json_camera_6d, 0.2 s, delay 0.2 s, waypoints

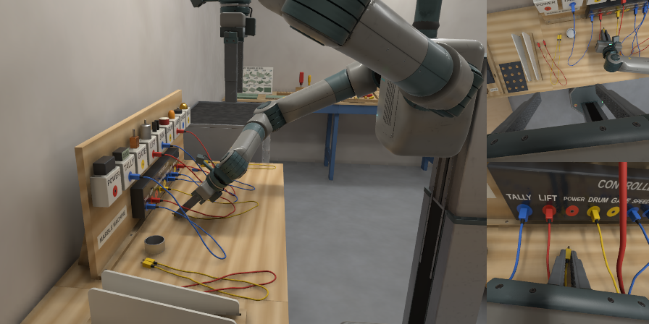R -206 165 1282, -69 60 41, 29 -30 91, 12. L -20 -160 884, -1 95 31, 8 -31 95, 128. Base. Camera 583, 1 -95 -31
{"right": {"position": [-0.206, 0.165, 1.282], "rotation": [-0.670, -0.742, -0.033, 0.286, -0.299, 0.910], "gripper": 0.012}, "left": {"position": [-0.020, -0.160, 0.884], "rotation": [-0.996, -0.037, 0.075, 0.083, -0.313, 0.946], "gripper": 0.128}, "base": [0.000, 0.000, 0.000]}

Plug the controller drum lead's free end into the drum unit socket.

{"right": {"position": [-0.188, 0.121, 1.266], "rotation": [-0.672, -0.740, -0.039, 0.275, -0.297, 0.914], "gripper": 0.000}, "left": {"position": [-0.020, -0.160, 0.885], "rotation": [-0.996, -0.038, 0.075, 0.083, -0.312, 0.947], "gripper": 0.128}, "base": [0.000, 0.000, 0.000]}
